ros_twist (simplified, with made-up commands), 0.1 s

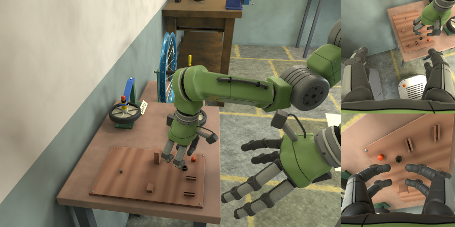R 489 -51 809, 11 -7 -99, 36 93 -2, 27, tips 19 -21 131, 18 22 130, -18 22 130, -18 -21 131. L 341 134 957, 69 -17 -70, -28 -96 -5, 126, tips 18 74 147, 18 -74 147, -18 -74 147, -18 74 147. Base. Camera 420 490 1333, 14 -82 -56, -99 -17 -1

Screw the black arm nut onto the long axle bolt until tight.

right_twist: {linear: {x: 0.009, y: 0.010, z: -0.024}, angular: {x: 0.05, y: 0.11, z: 0.53}}
right_gripper: {position: 0.027}
right_thumb: {thumb_x: 0.000, thumb_y: 0.000, thumb_z: 0.000}
right_index: {index_x: 0.000, index_y: 0.000, index_z: 0.000}
right_middle: {middle_x: 0.000, middle_y: 0.000, middle_z: 0.000}
right_ring: {ring_x: 0.000, ring_y: 0.000, ring_z: 0.000}
left_twist: {linear: {x: 0.000, y: 0.000, z: 0.000}, angular: {x: 0.00, y: 0.00, z: 0.00}}
left_gripper: {position: 0.126}
left_thumb: {thumb_x: 0.000, thumb_y: 0.000, thumb_z: 0.000}
left_index: {index_x: 0.000, index_y: 0.000, index_z: 0.000}
left_middle: {middle_x: 0.000, middle_y: 0.000, middle_z: 0.000}
left_ring: {ring_x: 0.000, ring_y: 0.000, ring_z: 0.000}
cmd_vel: {linear: {x: 0.000, y: 0.000}, angular: {z: 0.00}}
